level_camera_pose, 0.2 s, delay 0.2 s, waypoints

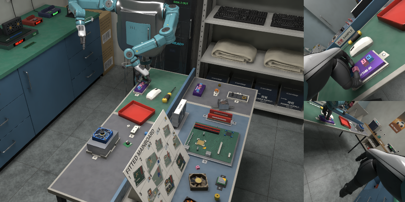R -475 974 2065, 1 100 0, 11 0 -99, 72, tips 15 -12 123, 15 106 124, 6 44 74. L -47 1115 1770, 0 100 0, -93 0 36, 13, tips 17 -27 106, 17 -67 107, 7 -43 73. Base. Camera 1987, 1 58 82, 100 -1 0
R381744766501600500511500401072t500500500i500500500m500500500 L488779693500600500407500536013t500500500i500500500m500500500 B500500500

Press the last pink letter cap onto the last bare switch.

R381744766500600499512499401071t500501500 L488773695499600500406499535014t499500499i500501500
